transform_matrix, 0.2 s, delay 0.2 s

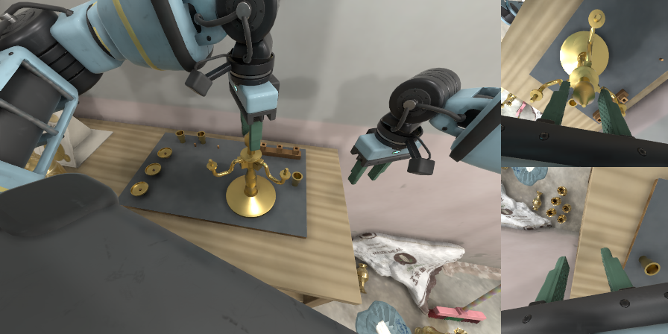R 542 -92 127, -1 0 -100, -63 78 0, 45. L 439 162 238, 0 0 -100, 71 70 0, 40. Base. Head 26 50. Camera 172 34 493, 58 28 -76, 43 -90 0
right matrix: -0.779 -0.627 -0.010 0.542 -0.627 0.779 -0.002 -0.092 0.009 0.005 -1.000 0.127; gripper: 0.045
left matrix: -0.700 0.714 0.002 0.439 0.714 0.700 -0.002 0.162 -0.003 0.000 -1.000 0.238; gripper: 0.040
base: 0.000 0.000 0.000
head: 0.449 0.869

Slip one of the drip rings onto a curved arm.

left matrix: -0.743 0.669 0.003 0.435 0.669 0.743 -0.002 0.212 -0.004 0.001 -1.000 0.277
